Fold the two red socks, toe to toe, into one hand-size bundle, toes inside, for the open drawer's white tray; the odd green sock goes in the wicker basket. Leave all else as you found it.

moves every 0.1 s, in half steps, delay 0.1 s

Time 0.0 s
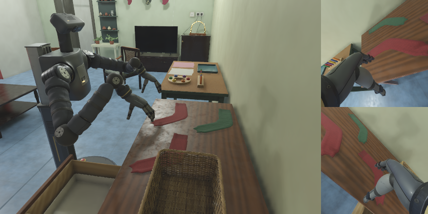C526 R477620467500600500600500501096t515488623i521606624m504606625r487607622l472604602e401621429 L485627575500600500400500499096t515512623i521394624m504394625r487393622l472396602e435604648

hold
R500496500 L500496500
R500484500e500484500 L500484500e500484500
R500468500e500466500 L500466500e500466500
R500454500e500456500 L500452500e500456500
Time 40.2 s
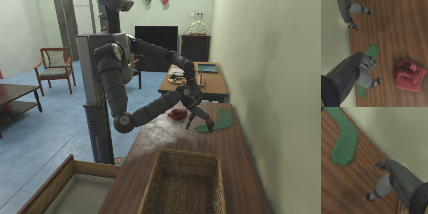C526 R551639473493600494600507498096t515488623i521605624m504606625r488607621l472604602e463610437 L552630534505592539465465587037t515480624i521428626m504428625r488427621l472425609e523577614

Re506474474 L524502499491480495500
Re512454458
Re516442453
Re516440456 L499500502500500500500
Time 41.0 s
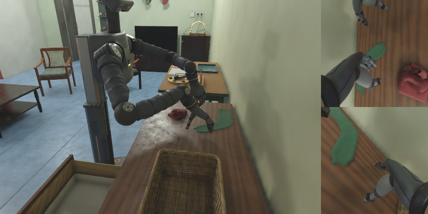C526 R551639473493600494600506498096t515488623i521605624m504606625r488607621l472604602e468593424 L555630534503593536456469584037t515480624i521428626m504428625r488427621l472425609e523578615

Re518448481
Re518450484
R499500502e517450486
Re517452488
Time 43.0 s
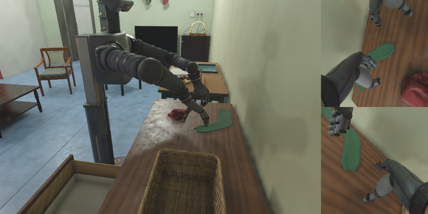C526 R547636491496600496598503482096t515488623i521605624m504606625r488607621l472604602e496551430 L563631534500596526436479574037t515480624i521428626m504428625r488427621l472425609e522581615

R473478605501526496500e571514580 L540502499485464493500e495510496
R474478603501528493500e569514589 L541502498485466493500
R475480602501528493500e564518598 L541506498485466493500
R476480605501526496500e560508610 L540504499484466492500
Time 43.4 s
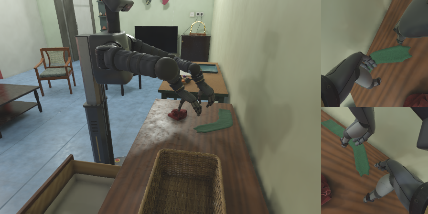C526 R542631513500600498593499462096t515488623i521605624m504606625r488607621l472604602e511554448 L572632533499599516418490557037t515479624i521428626m504428625r488427621l472425609e521583614

R476484605501526496500e552508616 L540506499484464492500
R476496605501522496500e541518617 L538506501485464493500
R474512603501518498500e528534617 L540508499485466493500
R476530597501510498500e516544609 L548514496487470494500
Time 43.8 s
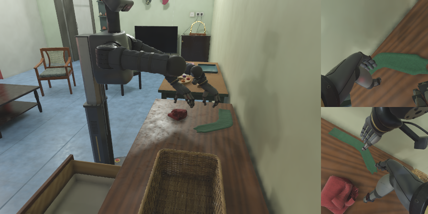C526 R537630536502600498585497448096t515488623i521605624m504606625r488607621l472604602e520558473 L581633533501600504406500534037t515479624i521428626m504428625r488427621l472425609e520586611

R477542590e506544596 L559522495490476497500
R481544576 L576536493494488498500
R487534557e494540555 L587546492
R493520530e494530526 L582546492
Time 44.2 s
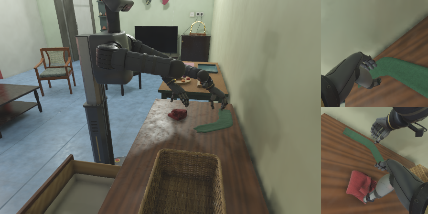C526 R533638552503600498584497446096t515488623i521605624m504606625r488607621l472604602e520567491 L596640531502600499403502523037t515479624i521428626m504428625r488427621l472425609e520586600

L565536494
R500500500 L535520498
hold
hold
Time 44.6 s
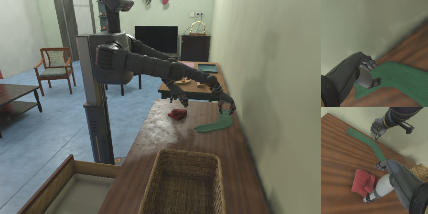C526 R532639553503600498584497446096t515488623i521605624m504606625r488607621l472604602e520569492 L605646530502600499403502524037t515479624i521428626m504428625r488427621l472425609e520584590

hold
hold
L500500497
hold
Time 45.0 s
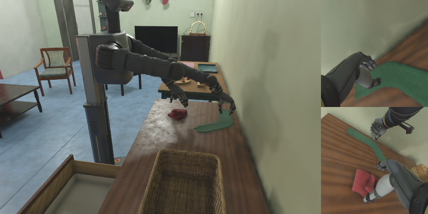C526 R532639553503600498584497447096t515488623i521605624m504606625r488607621l472604602e520569492 L605645531503600499403503524037t515479624i521428626m504428625r488427621l472425609e520584590

hold
L498498499
hold
hold
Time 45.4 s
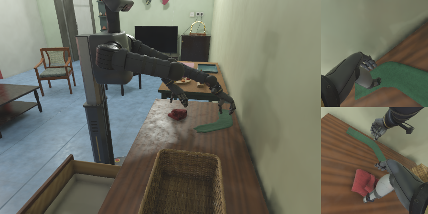C526 R532639553503600498584497447096t515488623i521605624m504606625r488607621l472604602e520569492 L605645530503600499403503524037t515479624i521428626m504428625r488427621l472425609e520584590

L500500500
hold
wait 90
R501524498 Lt500505500i500494500m500494500r500494500l500494500
R503550497e490540500 L500504500t500507500i500492500m500492500r500492500l500492500
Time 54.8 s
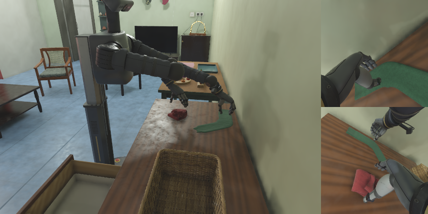C526 R533641553503600499584497447096t515488623i521605624m504606625r488607621l472604602e519570492 L605645530503600499403503524039t515480624i521426626m504427625r488426621l472424609e520584590

R501556498e487544500 L500526500e500498490
R501546498e487540500 L500548500e498496477
R500540500e487536500 L503550500e496498471
R500540500e486540498 L500542500500498500500e492504470
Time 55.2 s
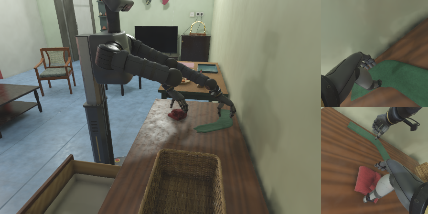C526 R533652553503600498584497447096t515488623i521605624m504606625r488607621l472604602e517579492 L605653530503600499403503524051t515486624i521420626m504420625r487419621l472417609e520584586

R500540500e483544496 L500532500
R498536499 L500526500
R498522499 L500516500
R500508500 L500506500
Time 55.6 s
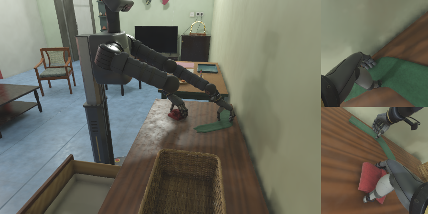C526 R533659553503600498584497447096t515488623i521605624m504606625r488607621l472604602e514585491 L605658530503600499403503523052t514487624i521420626m504420625r487419621l472417609e518585581

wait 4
Lt501500501
R503500500
hold
Lt502501500
hold
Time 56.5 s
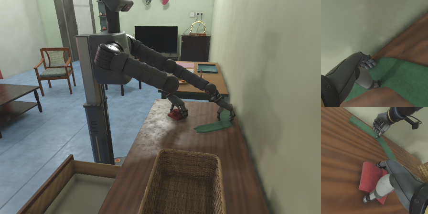C526 R533659553503600498585497447096t515488623i521605624m504606625r488607621l472604602e514585491 L605658530503600499403503523052t515486625i521420626m504420625r487419621l472417609e518585580

hold
hold
hold
hold
hold
hold
hold
hold
Lt502501500
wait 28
Lt503501501
hold
hold
hold
Lt502501500
hold
hold
hold
hold
hold
hold
hold
hold
hold
Lt502501500
hold
hold
hold
Lt501501500
hold
hold
hold
hold
hold
hold
hold
hold
hold
hold
hold
hold
hold
hold
hold
hold
hold
Rt500510501i500496501m500495500r500495500l500497502 L497506500t501497500i500504500m500504500r500504500l500505500
Rt500517501i500488501m500487500r500487500l500491505 L496506502t500495500i500505500m500505500r500505500l500506500
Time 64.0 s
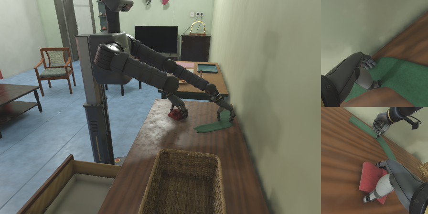C526 R533659553503600498584497447096t515488623i521605624m504606625r488607621l472604602e514585491 L605658530503600499403503523052t515487624i521420626m504420625r487419621l472417609e518585580

Rt500516501i500488500m500487500r500488500 Li500505500m500505500l500506500
Rt500515500i500491499m500487500r500488500l500491504 L499506502t501495500i500506500m500505500r500505500l500506500
Rt500515500i500491499m500487500r500488500l500491503 Li500506500m500505500r500505500l500506500
Rt500515500i500487500m500488500r500488500l500491502 Lt500496500i500506500m500505500l500506500
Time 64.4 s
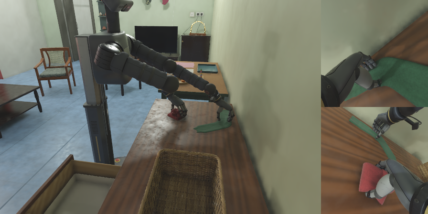C526 R533658553503600499585497447070t515506624i521591625m504590625r488591621l472593608e514585491 L604658530503600499403503523042t515483624i521427626m504427625r488426621l472426609e518585582

Rt500514500i500487500m500488500r500488500l500487501 Lt500495500i500506500m500505500r500504500l500505500
Ri500487500m500488500r500488500l500488500 Li500506500m500505500r500504500l500505500
Rt500503500i500495500m500495500r500495500l500490500 Lt501495500i500506500m500505500r500504500l500505500
Rt500502500i500495500m500496500r500495500l500496500 Lt501495500i500507500m500505500r500504500l500505500
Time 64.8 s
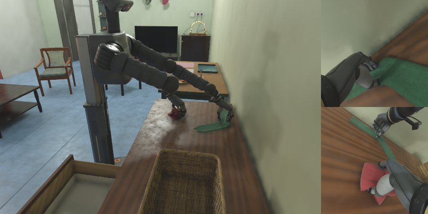C526 R533658553503600499585497447044t515518624i521577625m504576625r488578622l472579609e514585491 L604658530503600499403503523033t514481624i521433626m504432625r488431621l472432609e518585582

Rt500503500i500496500m500498500l500498500 Lt501495500i500507499m500505500r500504500l500505500
Lt500494500i500507499m500505500r500504500l500505500
Rt500501500i500501500m500501500r499498500l500498500 Lt500494500i500506500m500505500r500504500l500505500
Rt501506499i500498499m500499500r499494500l500495500 Lt500494500m500505500r500504500l501505500
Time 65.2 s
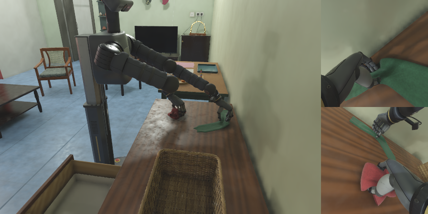C526 R533658553503600499585497447039t515518624i521572625m504572625r488573622l472575609e514585491 L604658530503600499403503523021t515476625i521442625m504439625r488436621l472439609e518585582

Rt501512498i500494499m500497500 Lt501493500i500505500m500505500r500504500l501505500
Rt501515497i500492498m500496499 Lt501493500i500507500m500505500r500504500l500505500
Rt501513498i500493499m500496499l500498500 Lt500493500i500507500m500505500r500504500l500504500
Rt501507499m500497500r500498500l500497500 Lt500493500i500507499m500505500r500504500l500505500
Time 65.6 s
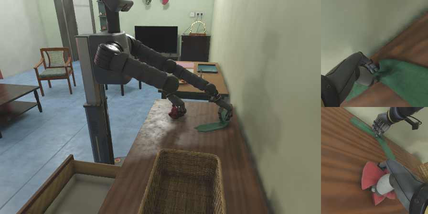C526 R533659553503600499584497447027t515527623i521568624m504570625r487567622l472570609e514585491 L604658530503600499403503523011t515471625i521446626m504444625r488441621l473444609e518585582

Rt500501500r500497500l500496500 Lt500492500m500505500r500504500l500505500
Rt500498501i500499501r500496500 Lt500492499m500506500r500505500l500504500
Rt500498501m500499500l501497500 Lt501495499i500501500m500504500r500505500
Rt500498501r500498500 L500502503t501489497i499505499m500502499r500507500
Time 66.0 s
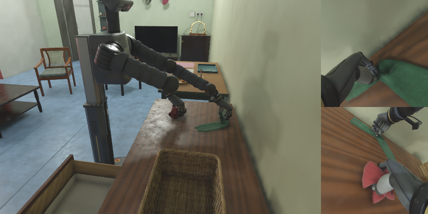C526 R533659553503600498584497447022t515530623i521566624m504567625r487565622l472566609e514585491 L604658530503600499403503523002t514467626i521450625m504449626r488446621l472450609e518585582

Rt500498501m500499500r500498500l500498500 L499478504t502483495i499508497m500503498
Rl500498500 L500450503t502479493i499510496m500504497r500504500
Rt500498501 L500426503
Rr500498500 L499418502
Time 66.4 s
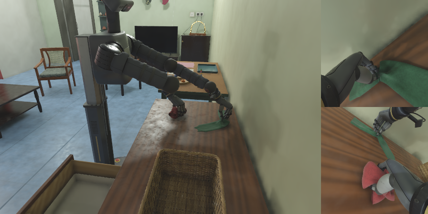C526 R533659553503600498584497447023t515528624i521566625m504566625r487562622l472564609e514585491 L604651531503600499403503523000t515465625i521450626m504450626r487453622l472451609e521583589

Rl500499500 L499414502500500497500e518466541
R500500500m500499500 L497414500498500493500e518464544
R499490502 L494406501496500486500
R499476502 L490396502495500481500
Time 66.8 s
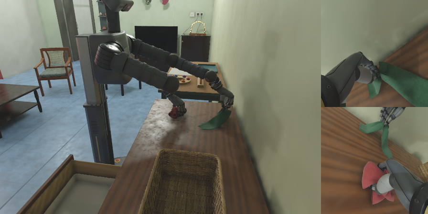C526 R533658553503600499585497447024t515527624i521566625m504566625r487561622l472562609e514585491 L604633531507600498403507523000t515464625i522450626m504450625r487453622l472451609e524576600

R500468500l500499500 L489390504494500476500
R498466499i500499500 L490392502495500475500
R500462497r500499500 L490392500495500475500e505468538
R501456498 L488394498495502475500e505464535
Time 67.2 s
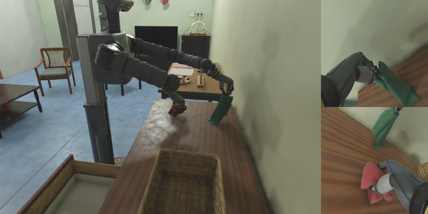C526 R533653553503600498585497447024t515526624i521566625m504565625r487561622l472562609e515583490 L603612531522597495405523522000t515464625i522450626m504450625r487453622l472451609e525572608

R500452500m500499501 L489394501495502475500t502483494e504466529
R499450502 L489394504494500476500e502470525
R500452500t500501500i500499500 L489392504494500476500e502472520
R500456500r500499500l500499500 L490394502494500476500e502470517
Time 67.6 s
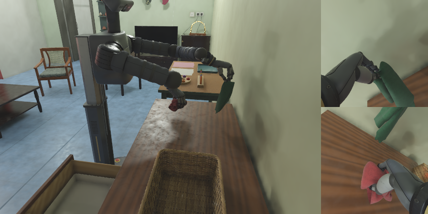C526 R533643553503600499585497447024t515526625i521565625m504565625r487560622l472562609e517578489 L601589531540591491411541521000t515463625i522449626m504450625r487453622l472451609e526565614

R500472500i500498500m500499500 L490406500495500478500e501470514
Rt500502500 L492420501495500481500e501472511
L496454502e501486506
Rm500499500r500499500l500499500 L500484500498500496500e501494498
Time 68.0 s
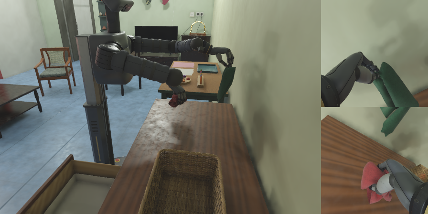C526 R533636553503600499584497447023t515526625i521564625m504564626r487559622l472561609e518575489 L600569532554583487419556519000t515463625i522449626m504450625r487453622l472451609e526559618

Ri500498500
Rt500502500r501498500
Rm500499500l500499500
Ri500498500
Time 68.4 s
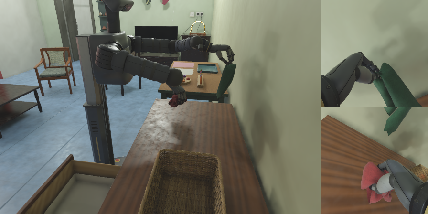C526 R533637553503600498584497447021t515527625i521564626m504563626r487558622l472560609e518575489 L600567532556582487420557519000t515463625i522449626m504450625r487453622l472451609e526558618

Rt500503500m500498500r500499500l500499500
Rt500503499r500499500l500499500
Ri500497499r500498500l500498500
Rt500503499m500499499
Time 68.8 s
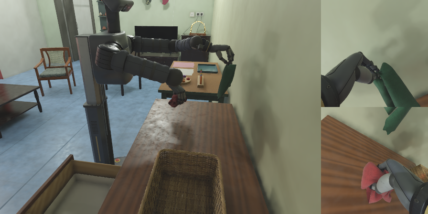C526 R533637553503600498584497447019t515528625i521563626m504562626r488557622l472559609e518575489 L600567531556582487420557519000t515463625i522449626m504450625r487453622l472451609e526558618

hold
hold
hold
hold
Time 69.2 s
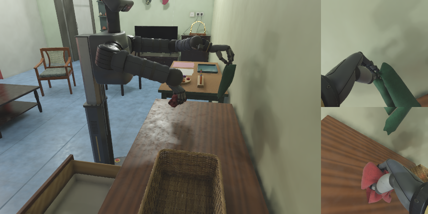C526 R533637553503600498584497447018t515528624i521562625m504561625r488556622l472557609e518575489 L600567531556582487420557519000t515463625i522449626m504450625r487453622l472451609e526558618

hold
hold
hold
hold
hold
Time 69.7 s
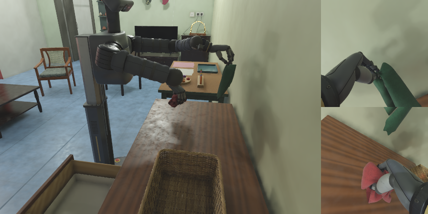C526 R533637553503600498585497447018t515528624i521562625m504561625r488556622l472557609e518575489 L600567531556582487420557519000t515463625i522449626m504450625r487453622l472451609e526558618

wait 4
L499500502
B500500499
B500500497
B500500494
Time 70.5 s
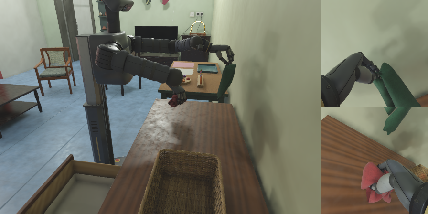C526 R533637553503600498584497446018t515528624i521562625m504561625r488556622l472557609e518575488 L600567531556582486420557519000t515463625i522449626m504450625r487453622l472451609e527558618

B500500491
B501500489
B501500487
B501500485
